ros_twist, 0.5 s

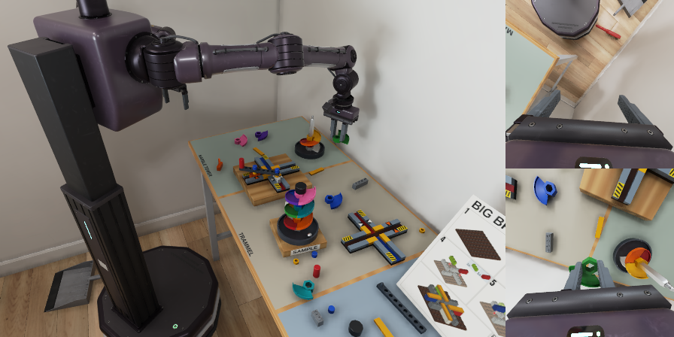R 570 -500 148, 0 0 -100, 12 99 0, 28. L 460 219 132, 0 0 -100, 0 100 0, 110. Base. Camera -476 -886 797, 65 48 -59, 58 -81 -2

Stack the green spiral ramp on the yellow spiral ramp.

right_twist: {linear: {x: 0.038, y: 0.088, z: 0.089}, angular: {x: 0.00, y: -0.01, z: 1.29}}
right_gripper: {position: 0.023}
left_twist: {linear: {x: 0.000, y: 0.001, z: 0.000}, angular: {x: 0.00, y: 0.00, z: 0.00}}
left_gripper: {position: 0.110}
cmd_vel: {linear: {x: 0.000, y: 0.000}, angular: {z: 0.000}}
